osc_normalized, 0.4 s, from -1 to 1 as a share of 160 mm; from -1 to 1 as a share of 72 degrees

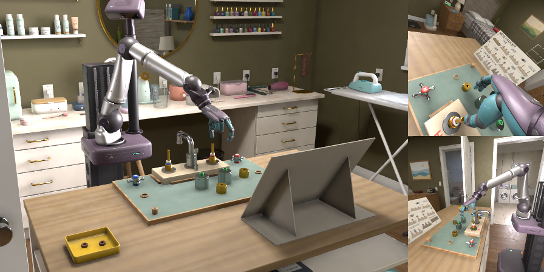R 520 325 171, 1 7 -100, 88 48 4, 68, tips 15 6 125, 23 87 126, 6 91 125, -9 40 66, -22 39 59. Base. Camera 2002 -533 674, -85 45 -28, 47 89 1

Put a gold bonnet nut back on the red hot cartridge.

[0.326, 0.204, -0.072, -0.036, -0.019, 0.485, -0.03, 0.000, 0.029, 0.000, 0.000, -0.030, 0.000, 0.000, -0.044, 0.000, 0.000, 0.000, 0.000, 0.000, 0.000, 0.000, 0.000, 0.000, 0.000]
